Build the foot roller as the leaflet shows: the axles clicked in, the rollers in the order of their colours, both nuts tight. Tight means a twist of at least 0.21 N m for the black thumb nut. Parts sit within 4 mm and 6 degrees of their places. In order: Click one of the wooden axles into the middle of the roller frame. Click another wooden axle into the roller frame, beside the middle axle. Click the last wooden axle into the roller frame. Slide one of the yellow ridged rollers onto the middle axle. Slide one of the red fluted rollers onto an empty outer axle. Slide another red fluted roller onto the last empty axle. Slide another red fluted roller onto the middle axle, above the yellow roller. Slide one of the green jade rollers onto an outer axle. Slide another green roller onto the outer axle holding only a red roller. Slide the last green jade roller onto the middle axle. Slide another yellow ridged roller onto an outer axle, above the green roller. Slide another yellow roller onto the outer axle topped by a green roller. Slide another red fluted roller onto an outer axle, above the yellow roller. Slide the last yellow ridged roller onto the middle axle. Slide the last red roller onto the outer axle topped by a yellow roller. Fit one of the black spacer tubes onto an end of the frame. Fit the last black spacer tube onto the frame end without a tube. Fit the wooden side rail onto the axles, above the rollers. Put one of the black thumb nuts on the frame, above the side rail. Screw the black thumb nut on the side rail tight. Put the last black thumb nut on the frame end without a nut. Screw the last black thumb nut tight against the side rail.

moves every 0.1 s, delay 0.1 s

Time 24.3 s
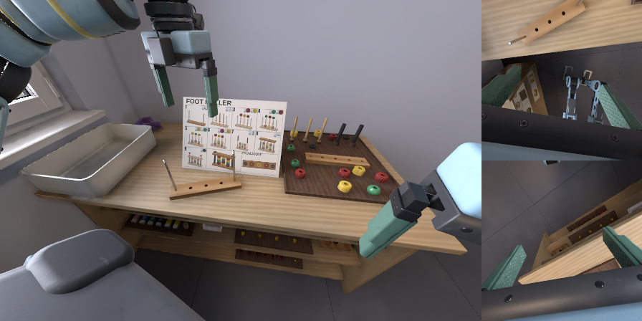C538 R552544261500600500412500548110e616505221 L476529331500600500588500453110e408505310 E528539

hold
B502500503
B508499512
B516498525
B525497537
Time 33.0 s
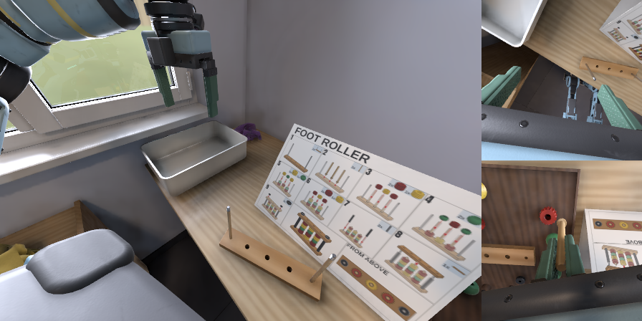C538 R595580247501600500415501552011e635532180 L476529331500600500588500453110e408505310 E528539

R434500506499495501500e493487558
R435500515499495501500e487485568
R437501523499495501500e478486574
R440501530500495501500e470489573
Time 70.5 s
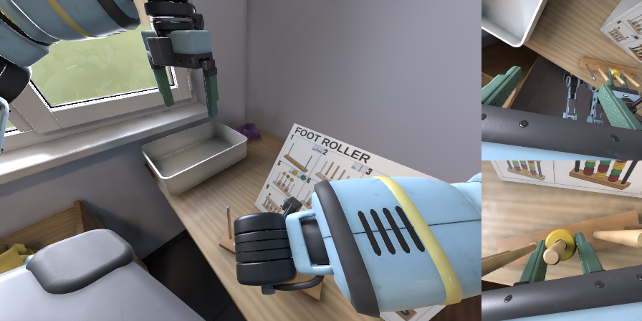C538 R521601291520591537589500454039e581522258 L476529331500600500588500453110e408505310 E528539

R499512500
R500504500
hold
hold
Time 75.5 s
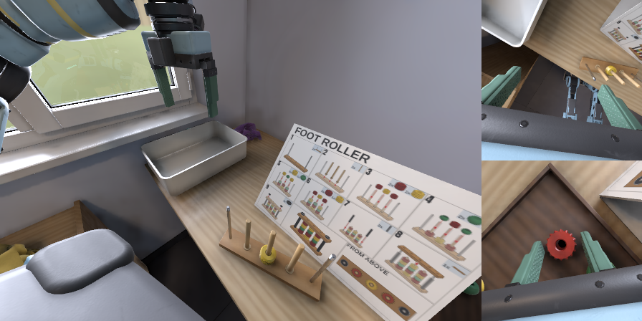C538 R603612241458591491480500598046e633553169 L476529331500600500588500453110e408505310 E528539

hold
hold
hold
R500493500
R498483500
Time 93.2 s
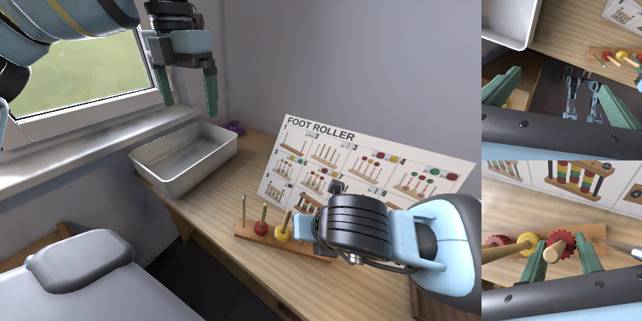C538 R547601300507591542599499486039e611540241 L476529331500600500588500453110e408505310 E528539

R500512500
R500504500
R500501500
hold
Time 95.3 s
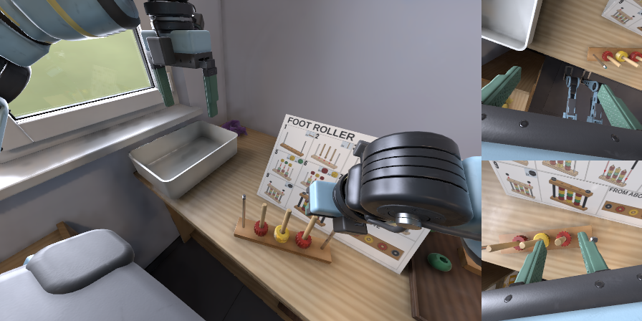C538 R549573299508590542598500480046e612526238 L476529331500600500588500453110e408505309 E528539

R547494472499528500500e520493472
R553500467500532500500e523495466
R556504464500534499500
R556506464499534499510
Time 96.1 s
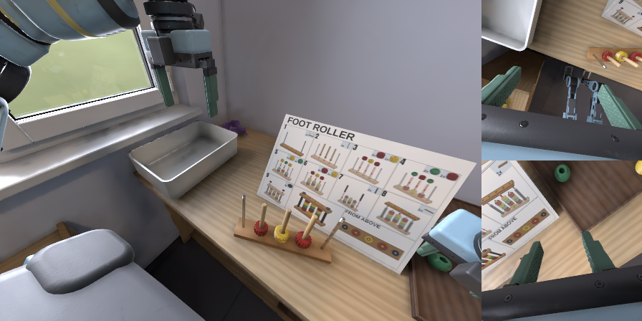C538 R594575270538591518542501409056e629526210 L476529331500600500588500453110e408505309 E528539

R554512464499534499500e511513460
R553512464499533499500e508511460
R552512464500533500500
R551511464500533500500
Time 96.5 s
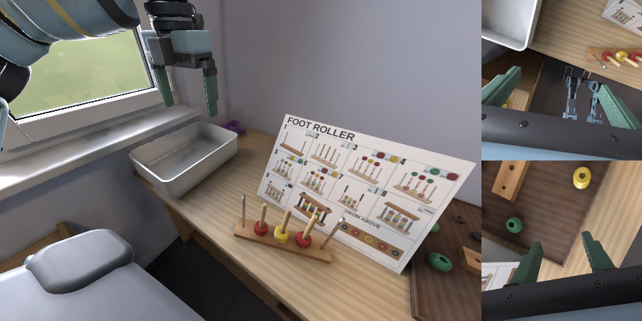C538 R617580254542591497493500400056e634531191 L476529331501600500588500453110e408505309 E528539

R551512464499534500500
R551513465499533499500
R551513465500533499500
R551513465500533500500
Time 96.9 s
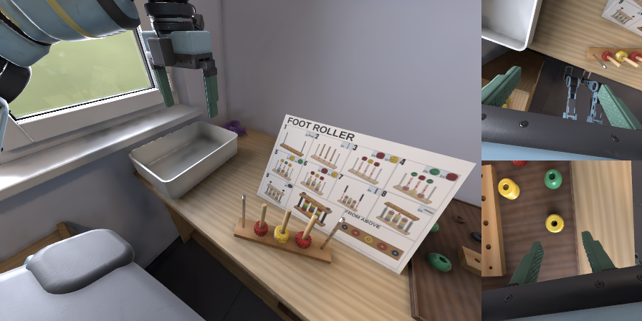C538 R640586238535591477445500416056e635536176 L476529331500600500588500453110e408505309 E528539

R550513465500533500500
R549514466500533499500e499503487
R549515467500532499500e499501493
R549515468500532500500
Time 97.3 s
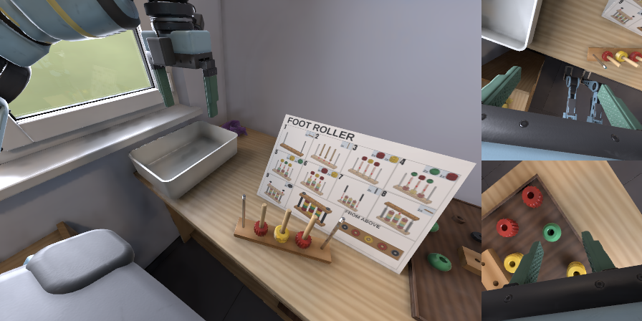C538 R661592222519591462412500453056e634539168 L476529331500600500588500453110e408505309 E528539

R544516471500529500500
R539517475500526499500
R527515483500518499500
R515512492500509499500
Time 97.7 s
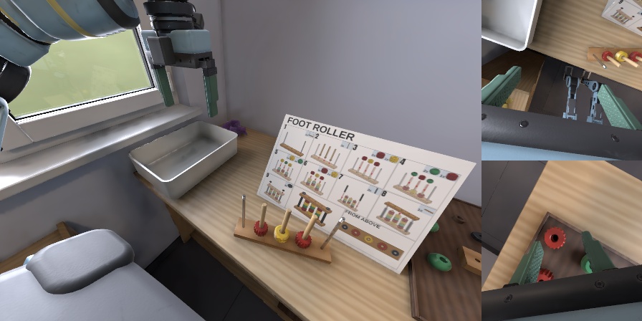C538 R679599209502590457400499494056e634540169 L476529331500600500588500453110e408505309 E528539

R506506499500503499500
hold
hold
R500500500
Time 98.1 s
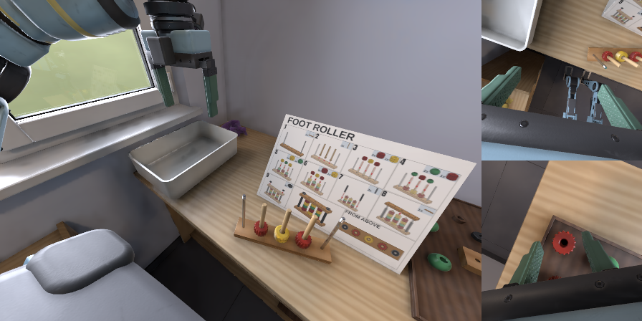C538 R682601208500590457400500499056e635541171 L476529331500600500588500453110e408505309 E528539

R500501500
R500508501
R500516501
R500521501
R500522501
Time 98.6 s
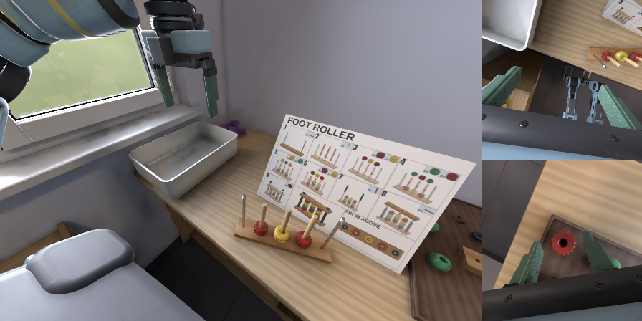C538 R682604209501590457400500499056e635542172 L476529331500600500588500453110e408505309 E528539

R500517501
R500509500500500500477
R500504500
hold
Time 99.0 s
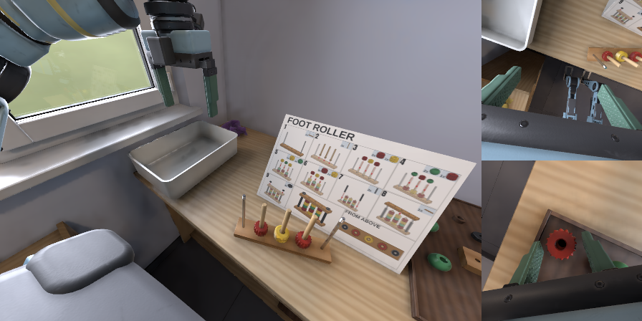C538 R682611209501590457400500499056e635544173 L476529331500600500588500453110e408505309 E528539

hold
hold
hold
R500499500501500500493
R500498500501500500504
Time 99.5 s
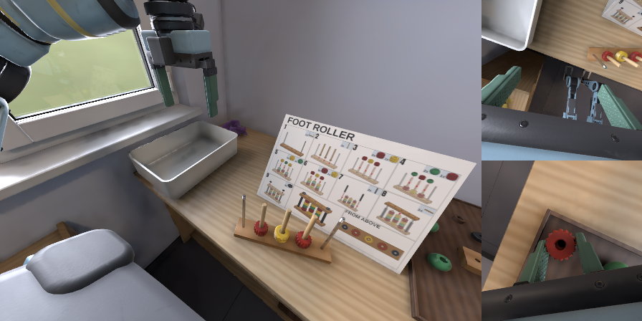C538 R682612209501590457400500499039e635544173 L476529331500600500588500453110e408505309 E528539

R499492500
R497485502499498500500
R487476508499492500500
R476471515500486500500
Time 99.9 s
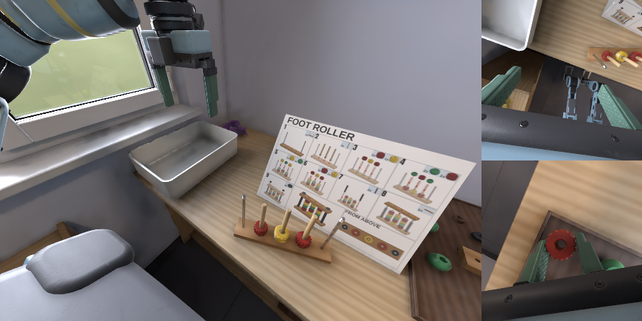C538 R681607209502590457400500496039e635543172 L476529331500600500588500453110e408505310 E528539

R464470522500480500500e499491490
R455473528500475501500e500490496
R450476531499471501500
R449479532499471500500
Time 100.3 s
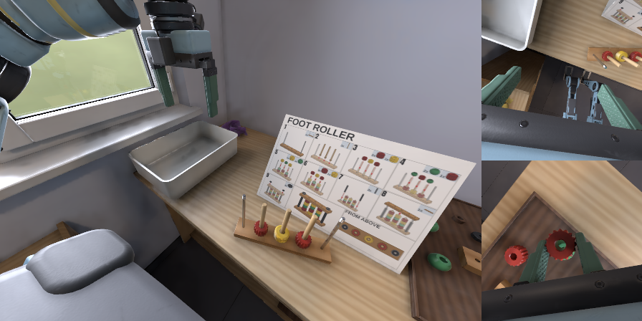C538 R664595220516591461407501464039e634540168 L476529331500600500588500453110e408505309 E528539

R448481534500471500500
R447483534500470501500
R447484535499470501500e503491526
R447485535499470501500e502488531 Le499499499
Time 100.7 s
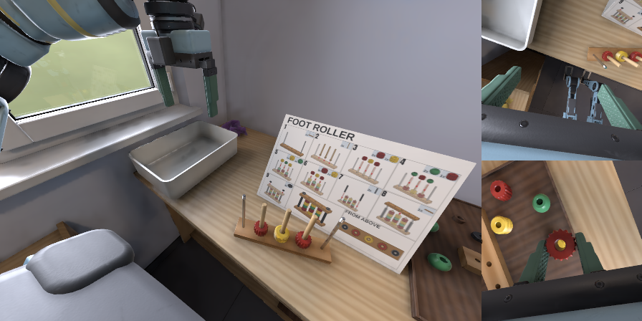C538 R642587235531590471431501427039e635537172 L476529331500600500588500453110e408505310 E528539

R446486536500470501500e500486535
R446486535500470500500e497483540
R446486536500470500500e494475542
R446487536500470501500e489471544
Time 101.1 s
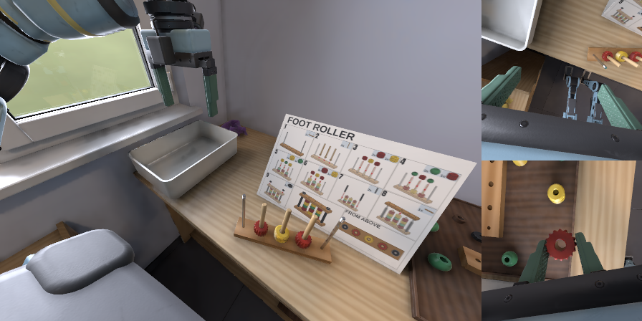C538 R619580250542590487470500405039e634531188 L476529331500600500588500453110e408504309 E528539

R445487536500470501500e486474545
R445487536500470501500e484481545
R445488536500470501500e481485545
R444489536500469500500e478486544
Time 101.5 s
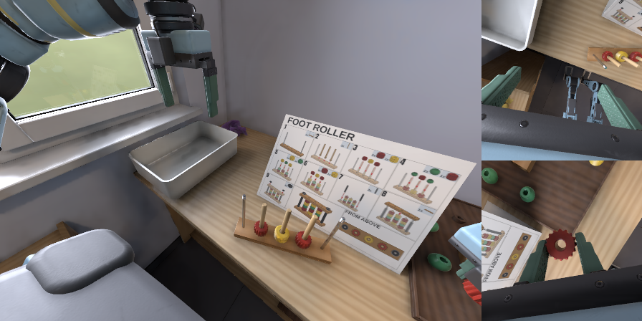C538 R595574266542590506515500401039e629520207 L476529331500600500588500453110e408504309 E528539

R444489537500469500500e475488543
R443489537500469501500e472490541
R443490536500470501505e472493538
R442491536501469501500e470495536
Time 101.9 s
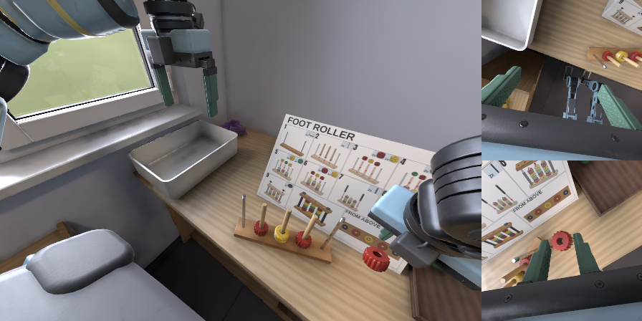C538 R570569282535590524558499418033e618515226 L476529331500600500588500453110e408504309 E528539

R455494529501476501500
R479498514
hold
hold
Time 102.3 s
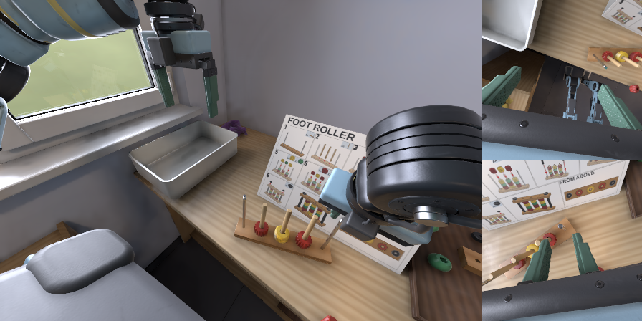C538 R555567291527591533577499437032e608513237 L476529331500600500588500453110e408504309 E528539

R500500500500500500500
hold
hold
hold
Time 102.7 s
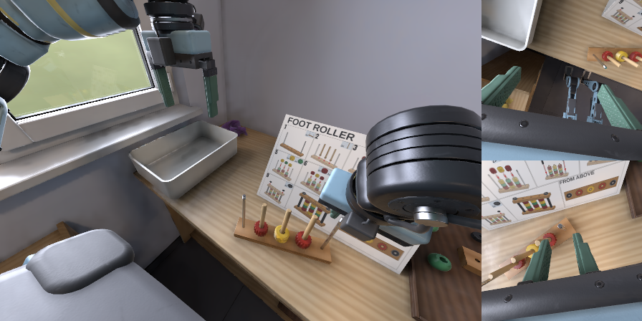C538 R555567291527591533577499437032e608514237 L476529331500600500588500453110e408504309 E528539

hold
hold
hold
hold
